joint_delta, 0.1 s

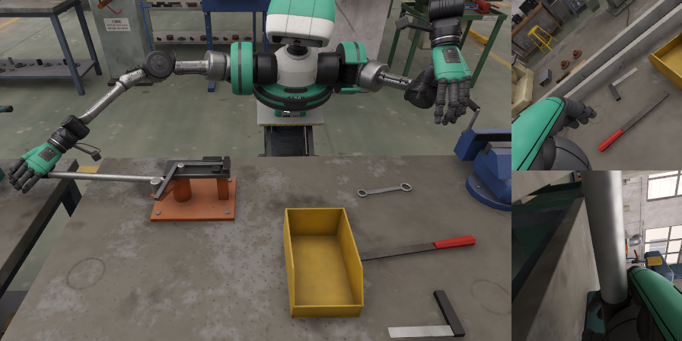R joints -37 114 -5 47 -111 -10 -155, 534 -843 52, 23 -71 -67, 96 4 28, 19, tips 14 31 124, 21 65 125, 4 65 125, -12 66 122, -27 68 109. L joints 104 38 -34 86 56 -115 26, 568 264 326, 0 0 -100, -100 -1 0, 96, tips 15 12 123, 21 -106 124, 4 -106 125, -13 -107 122, -28 -104 102. Torso joints 162. Camera 1268 -170 707, -77 1 -64, 2 100 0

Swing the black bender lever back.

R470542467493508512564484t501506499i500499500m500500500l500499500 L501496497493498504496500
